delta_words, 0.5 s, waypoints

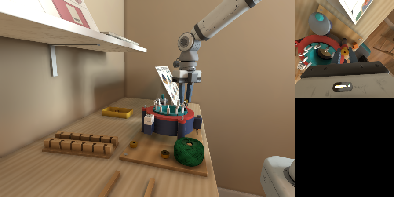R 158 143 632, 1 100 0, 90 0 43, 25. Base. Camera 1060, 1 22 98, 100 -3 0

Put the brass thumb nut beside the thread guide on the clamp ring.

R down 5 tipaway 0 close 24
